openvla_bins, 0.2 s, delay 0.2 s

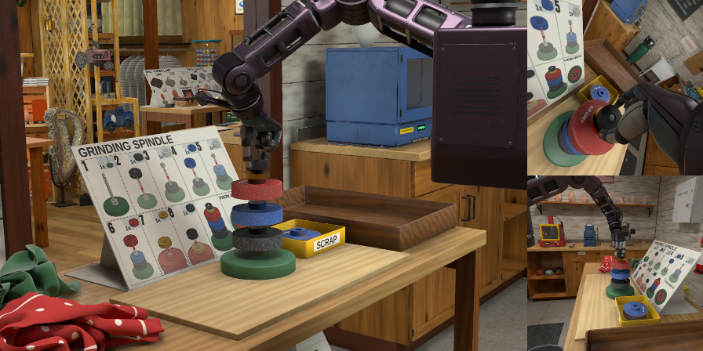R -13 -26 1541, 1 98 17, 51 -16 84, 27, tips 14 12 105, 13 66 105, 5 37 53, -9 35 47, -18 35 43. Base. Camera 1325, -2 -99 -17

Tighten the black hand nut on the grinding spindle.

128 128 128 128 128 128 116 128 129 128 128 127 128 128 128 131 128 128 130 128 128 130 128 128 128
